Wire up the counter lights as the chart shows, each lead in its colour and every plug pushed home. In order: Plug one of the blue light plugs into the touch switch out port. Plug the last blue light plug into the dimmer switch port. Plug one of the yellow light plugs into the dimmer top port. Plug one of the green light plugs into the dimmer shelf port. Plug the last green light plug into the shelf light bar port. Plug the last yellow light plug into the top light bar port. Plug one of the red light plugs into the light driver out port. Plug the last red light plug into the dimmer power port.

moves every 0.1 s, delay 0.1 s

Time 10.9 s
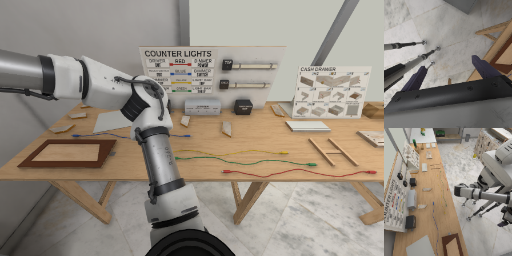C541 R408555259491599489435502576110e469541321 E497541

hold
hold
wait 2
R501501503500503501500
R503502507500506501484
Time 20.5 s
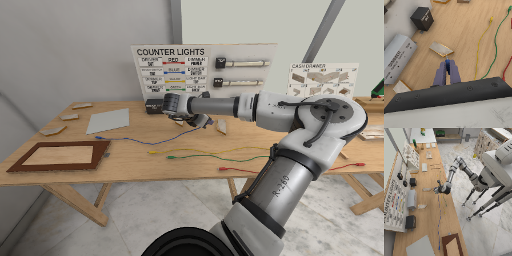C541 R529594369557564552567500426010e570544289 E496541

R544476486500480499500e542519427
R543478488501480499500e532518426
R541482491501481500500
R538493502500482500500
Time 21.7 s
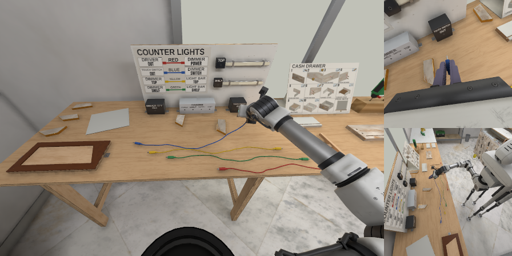C541 R568602390511564576599500486010e589575261 E496541

R517532544500488500500
R511528544500490500500
R505526543500493500500
R501519538500496500500
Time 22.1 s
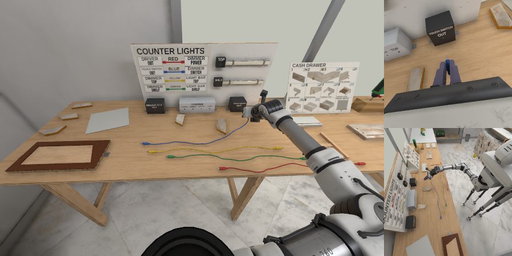C541 R575613408498564577600500502010e585582276 E496541

R498512531
R497506521
R498502514
R499500507
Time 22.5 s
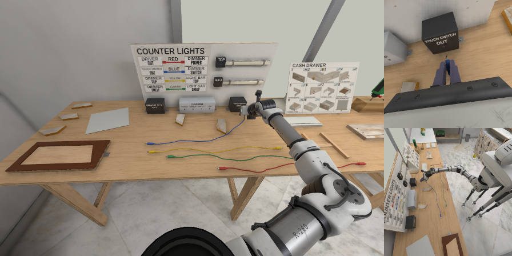C541 R574618420496564577600500504010e581584285 E496541

hold
hold
hold
R498502505
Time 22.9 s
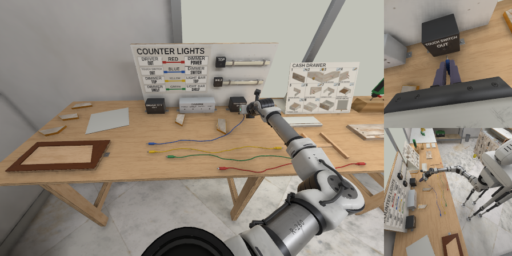C541 R574618421497564577600500504010e581584286 E496541

R497503510
R496504514
R497504515501499499500
R498502512
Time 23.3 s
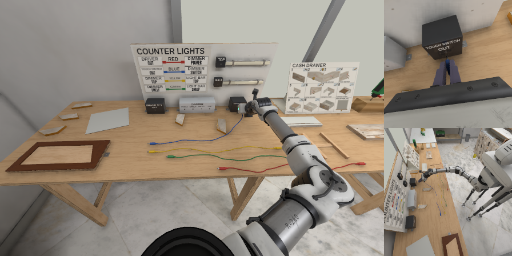C541 R573619427496563577600500505010e578585291 E496541

R499501508500500500500
R500500504
hold
hold
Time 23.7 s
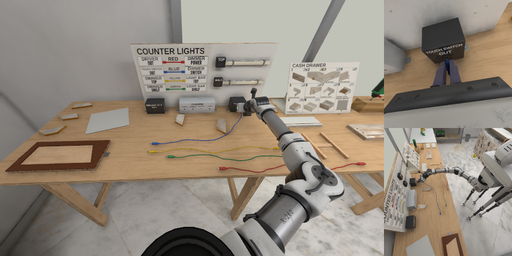C541 R573619428496564577600500505010e577585293 E496541

R500499501
R500499503
R500499506
R500499508
R500500509
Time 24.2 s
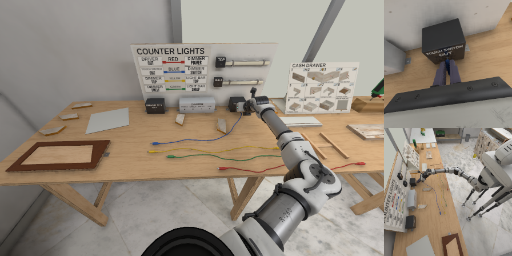C541 R573619430496564576600500505010e575585295 E496541

R500500509
R499500510
hold
hold
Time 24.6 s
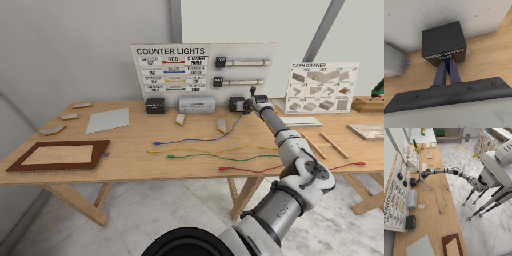C541 R573619431496565576600500505010e574585297 E496541

R500500502
R500500499
R500500498
hold
hold
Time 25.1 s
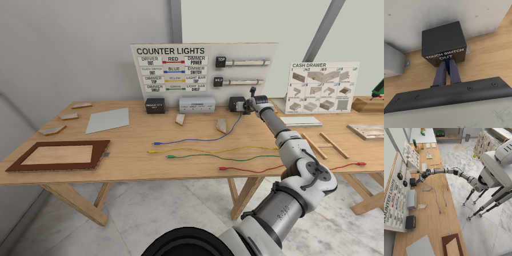C541 R573619431497563577600500505010e575585295 E496541

R499500499500500500516
R499500500
hold
hold
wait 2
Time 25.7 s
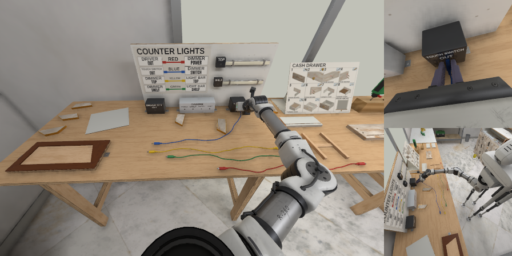C541 R572619431497564577600500505026e575585296 E496541

hold
hold
hold
R500496493500499500500
R500492484500498500500
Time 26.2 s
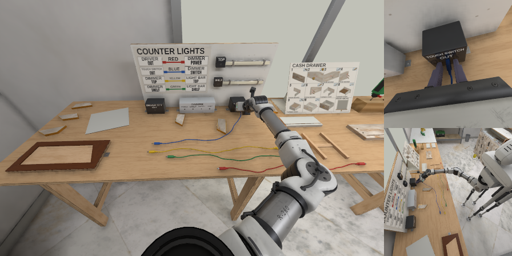C541 R572619429496564577600500506026e575585294 E496541

R499486474500495500500
R495483467500491500500
R487483465500487500500
R477485466500483501500
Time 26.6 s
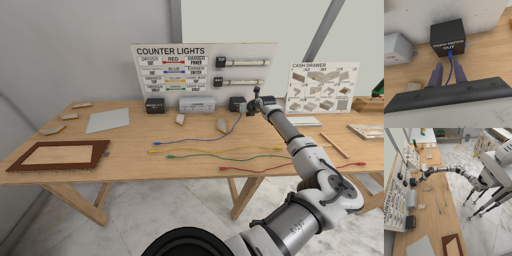C541 R569612416485563576598499520026e582584283 E496541

R465489469499481501500
R456492473499479500500
R451494476500479500500
R449495477500479500500
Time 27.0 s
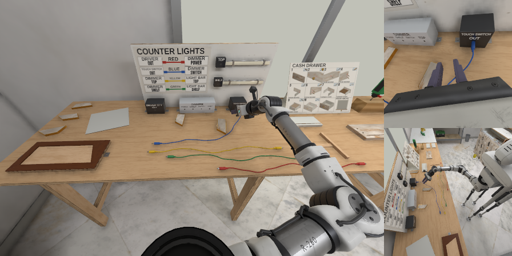C541 R551608404464564568589500547026e584587277 E496541

R448496476499479500500
R447496476499479500500
R448496476500479500500
R448495476500479500500
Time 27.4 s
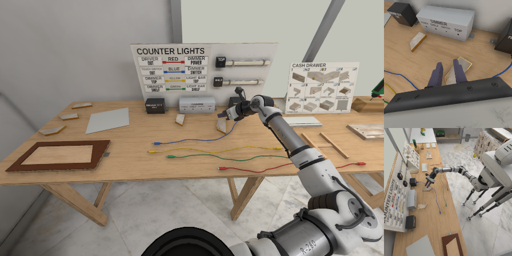C541 R532607395448564557574499568026e584589277 E496541

R449495476500479501500
R449496476499479501500
R450497476499479500500
R450498476500479500500
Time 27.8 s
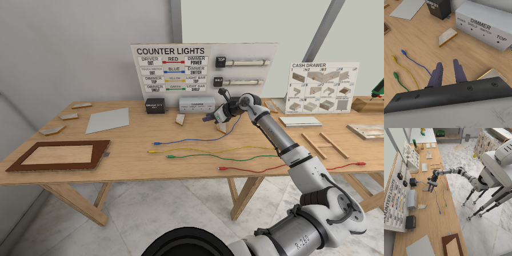C541 R508605384432564536547500588026e582591282 E496541

R451503475500479500500
R452507475500479500500
R453510476500480500500
R454512477500480500500
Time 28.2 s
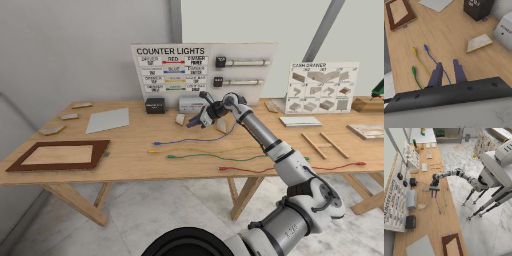C541 R491607374425564517522500598026e578595289 E496541

R458513478500482500500
R463511480500484500500
R473508485500488500500
R482506490499491500500
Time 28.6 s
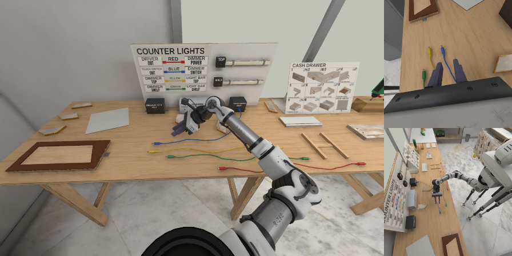C541 R475612366424565500499500600026e572598297 E496541

R491503495
hold
hold
hold
R492505500501500500494
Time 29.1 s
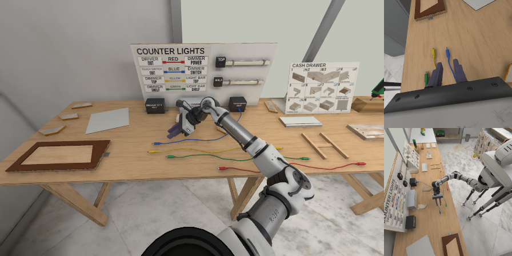C541 R473613365424565496495500600026e571598298 E496541

R484511499
R474518498
R469522498500499500500
R471523498
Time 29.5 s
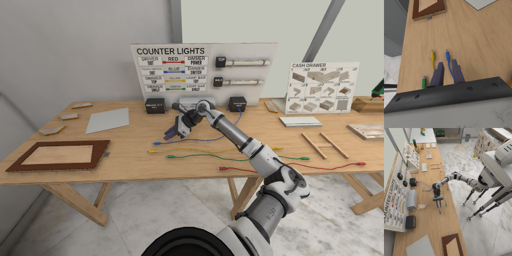C541 R465618364424565496495500600020e568601302 E496541

R478520498
R487515499
R494510500
hold
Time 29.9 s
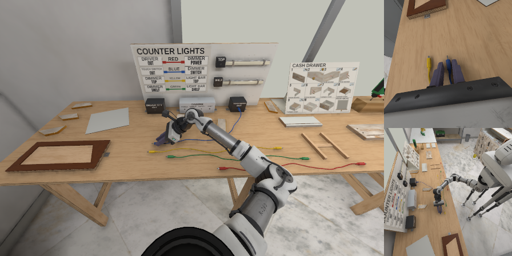C541 R457626364424565495494500600020e565604304 E496541

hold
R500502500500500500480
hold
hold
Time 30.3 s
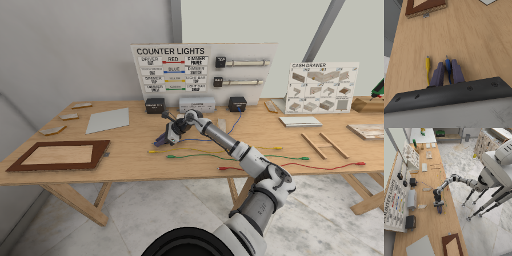C541 R457626363424564495494500600012e565604304 E496541

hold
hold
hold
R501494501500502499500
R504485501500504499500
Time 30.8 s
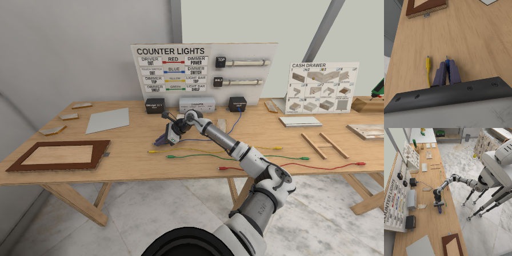C541 R457625363424565496495500600011e565604304 E496541

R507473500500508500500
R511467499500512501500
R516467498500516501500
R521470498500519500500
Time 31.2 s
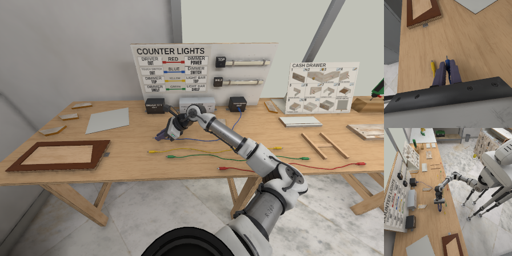C541 R461613363424564509511500599012e571596299 E496541

R525472497500520500500
R527473497500520500500
R528475497500519500500
R528475497500519500500
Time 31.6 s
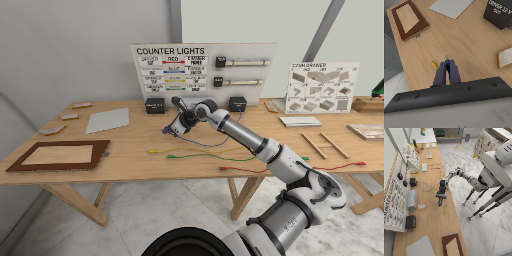C541 R474600362431565533543499590011e580586287 E496541

R528475496500520501500
R529475496500520501500
R529475496500520500500
R529475496500520500500
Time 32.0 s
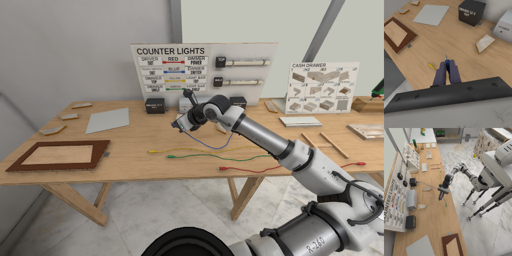C541 R485591361442564550565500576011e585575274 E496541

R529477497499520500500
R528481500499519500500
R526491509500518500500
R524503520500517500500
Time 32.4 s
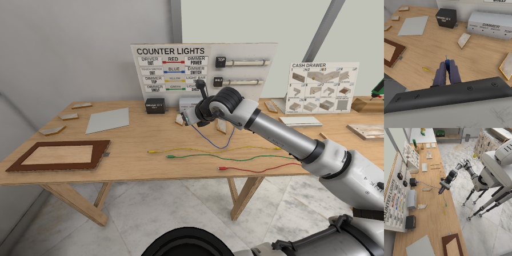C541 R497584361458564564583500555011e587565265 E496541

R522516532500516500500
R519526540500515500500
R518532544500514500500
R518534545500514500500
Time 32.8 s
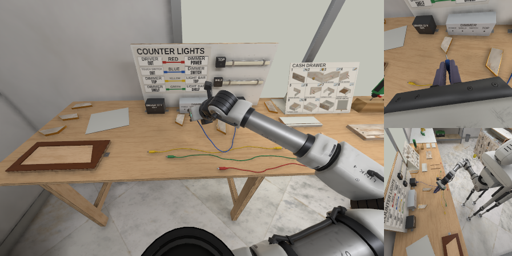C541 R506595379474564572594501533011e585564271 E496541

R518535546500514499500
R517535546500514499500
R516534546500513500500
R514533546500513500500
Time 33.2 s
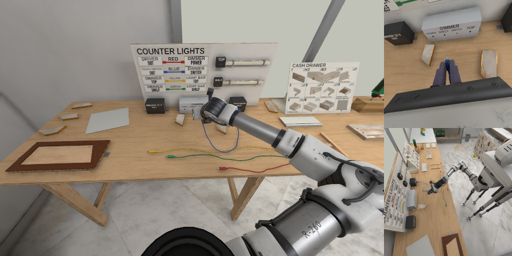C541 R513609399489565576599501514011e580571285 E496541

R510530545500511500500
R505526543500507499500
R502519538501504499500
R499512530501502500500e486506523
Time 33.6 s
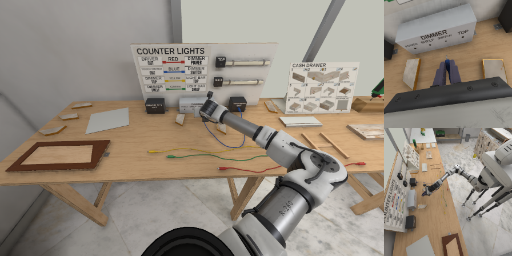C541 R515618414496564576600500505011e573578298 E496541

R498506520
R499502513
R500501506
hold
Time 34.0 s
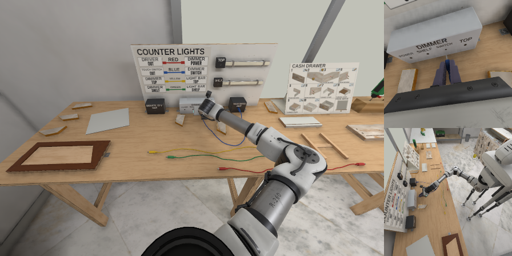C541 R515620420496564577600500504011e570579302 E496541

hold
R500500500
R500500500499500500500
R500501500497500500500
R500501500495500499500
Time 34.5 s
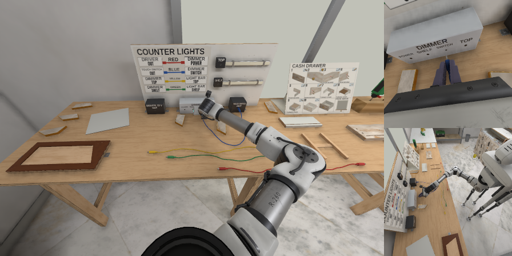C541 R515620421496566575600500504011e569578303 E496541

R500501500493500499500
R500501500491500499500
R499500500491500500500
R499500500493500500500
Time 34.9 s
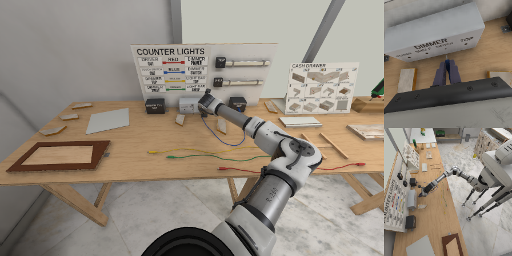C541 R515620421497575567600500504011e567575306 E496541

R500500500496500500500
hold
R500500500
hold
R500500501
R501500504
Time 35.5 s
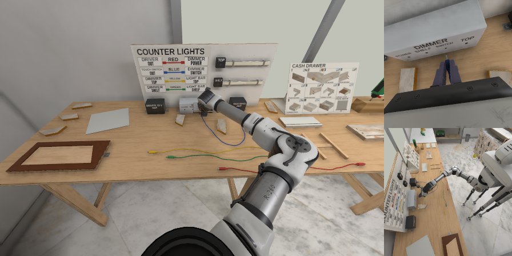C541 R514620421497576565600500504011e566574307 E496541

R501499508
R500499510501500500500
R500499511
R500499509
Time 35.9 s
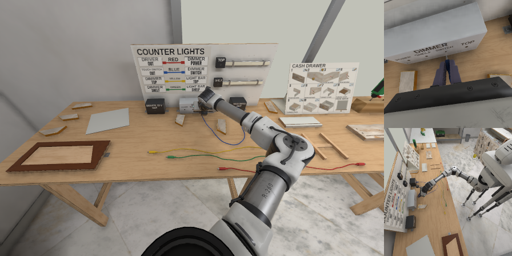C541 R515620425497576565600500504011e564574309 E496541

R500499506
R500500503
hold
hold
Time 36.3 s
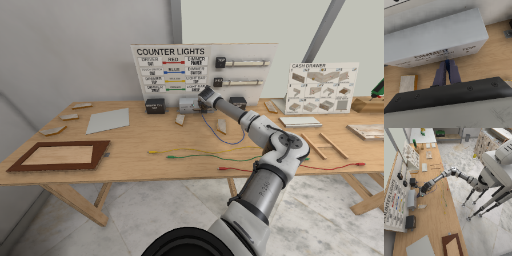C541 R515620426497576565600500504011e563574310 E496541

hold
R499500504
R499500506
R499500508
R499500508
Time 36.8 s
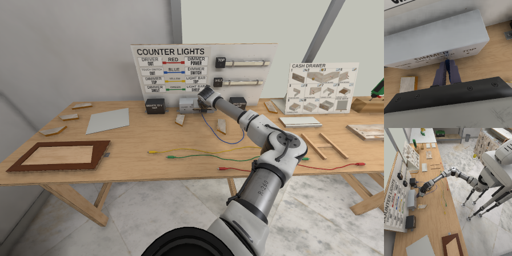C541 R515620427497576565600500504011e561574311 E496541

R500500510
R500500511
hold
R500500507
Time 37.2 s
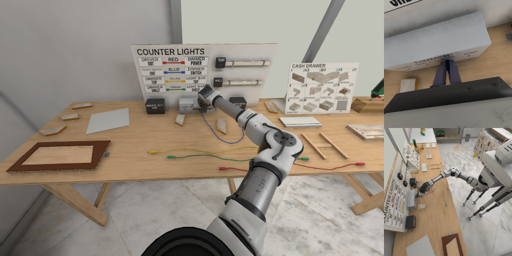C541 R515620429497577564600500504011e560575313 E496541

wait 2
R500500503
R500500499
hold
R500500499
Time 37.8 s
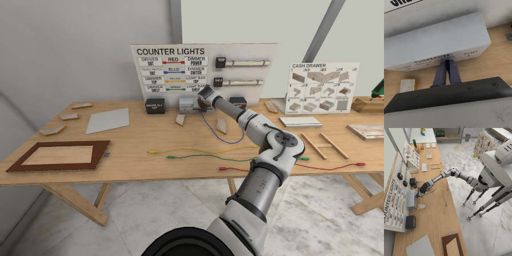C541 R515620428497576565600500504011e561575312 E496541

hold
hold
R500500500500500500515
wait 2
R500500500
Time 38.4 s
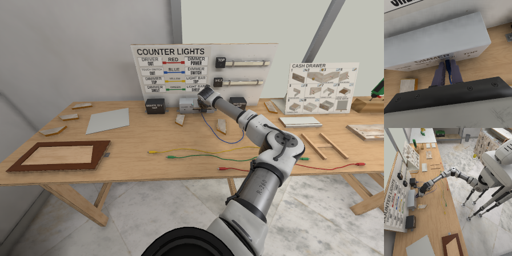C541 R515620429497575566600500504026e561575312 E496541

hold
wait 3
R500496494500499500500
R500491487500498500500
R500484478500494500500
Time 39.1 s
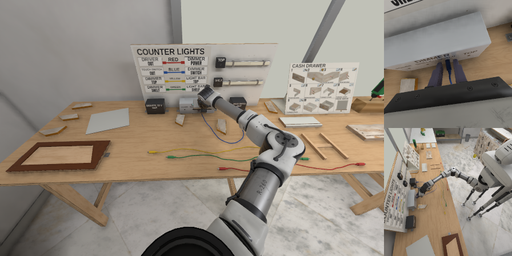C541 R515619427497575565600500505026e563574310 E496541

R498481471501491500500
R495481468501487500500
R490483468501483501500
R485488468502481501500
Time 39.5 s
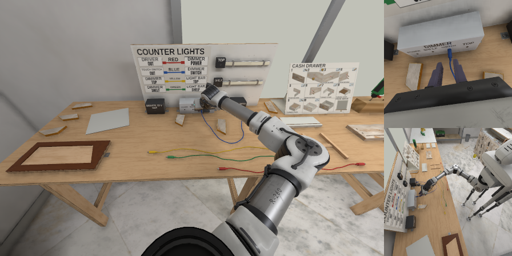C541 R513611415487575565598500520026e571572300 E496541

R481492469502480501500
R477495470501479501500
R476496470501479501500
R475497469502480501500
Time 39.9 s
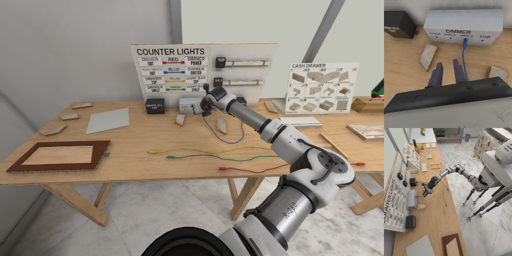C541 R505608402467573560588500547026e577575293 E496541

R476497469502480501500
R476497469501480501500
R476497469501480501500
R476497469501480502500
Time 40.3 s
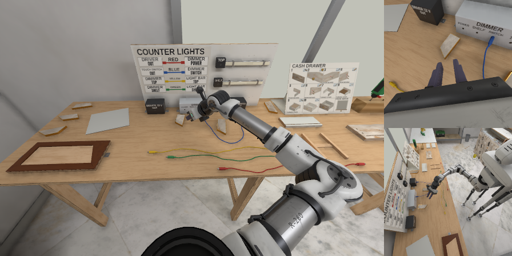C541 R495607388451571550571500571026e579580289 E496541

R476497468501480502500
R476499468500480502500
R477500469500480501500
R477504469500479501500
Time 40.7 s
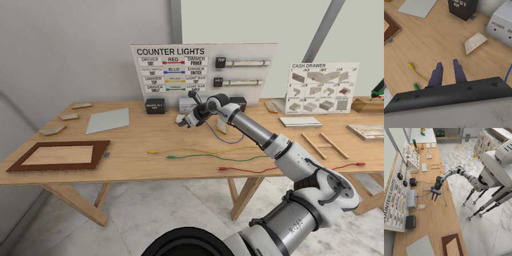C541 R485606375436569534548500588026e579586288 E496541

R478507469501480502500
R479510469501480502500
R480512470500480502500
R481512472499482502500
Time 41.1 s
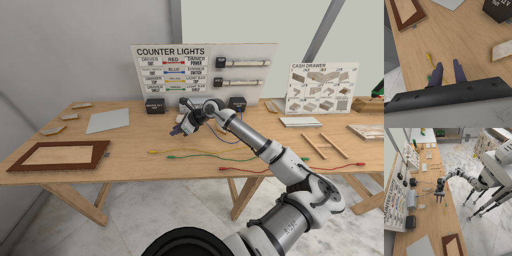C541 R476609362428567515520499598026e577594290 E496541

R483511476500484501500
R488508482500488501500
R492506488500492501500
R496503493
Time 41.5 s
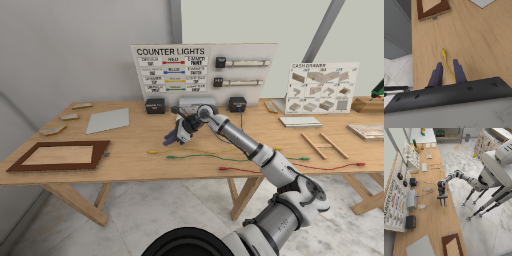C541 R470613353425566500499500600026e575599292 E496541

hold
hold
hold
R493505500500499500494
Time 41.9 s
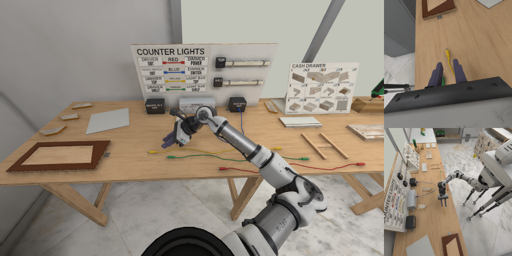C541 R469613351425566498497500600026e575599291 E496541

R485511500
R475518499499499499500
R470522499500499499500
R473523498500498500500
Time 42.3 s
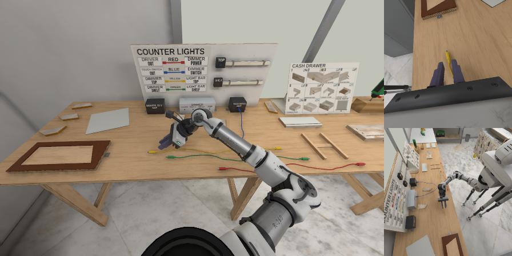C541 R461619351425566496496501600020e571601297 E496541

R481520499
R489514500
R494509499
R498504500
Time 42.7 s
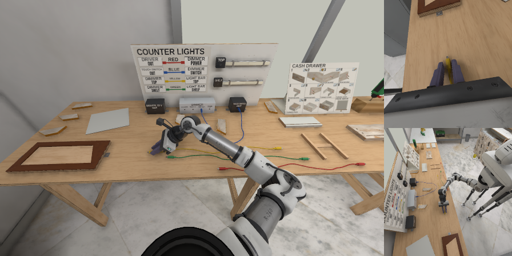C541 R454626351425566495494500600020e569604299 E496541

hold
hold
R500502500500500500481
hold
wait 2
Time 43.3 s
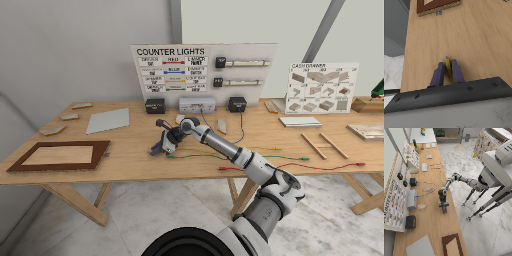C541 R454627351425566496494500600019e569605299 E496541

R499502500
hold
hold
hold
